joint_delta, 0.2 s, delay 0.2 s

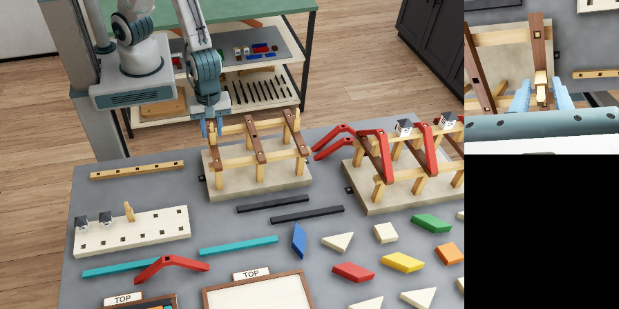R joints 52 31 -22 103 14 49 11, 248 -469 1048, 0 -1 -100, -100 1 0, 32. Torso joints 611. Base. Camera 169 -1289 1816, 11 68 -73, 98 -20 -4

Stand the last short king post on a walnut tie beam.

R492457484467478574513500 B500500500
